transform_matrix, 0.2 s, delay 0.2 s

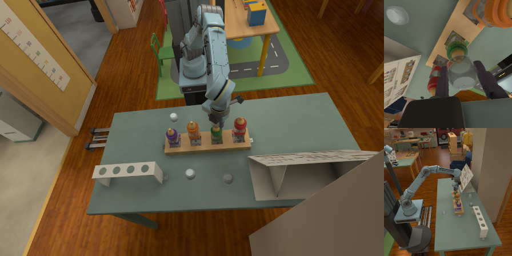R 656 114 180, 0 0 -100, -71 -70 0, 45. Base. Camera 1086 75 806, -56 -10 -82, 2 99 -13
matrix: 0.701 -0.713 0.004 0.656 -0.713 -0.701 0.002 0.114 0.001 -0.004 -1.000 0.180; gripper: 0.045
base: 0.000 0.000 0.000

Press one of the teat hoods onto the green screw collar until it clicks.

matrix: 0.701 -0.713 -0.005 0.655 -0.713 -0.702 0.000 0.114 -0.004 0.003 -1.000 0.148; gripper: 0.035
